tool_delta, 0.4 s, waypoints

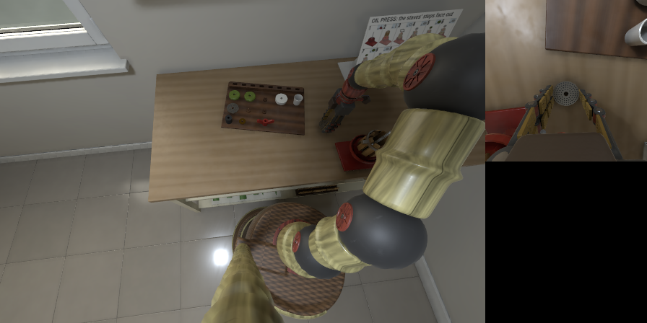R 390 739 474, 0 100 0, -3 0 100, 57. Base. Camera 779, 0 93 36, 100 0 0

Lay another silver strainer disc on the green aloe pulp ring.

R457450362500500500490 B500500500
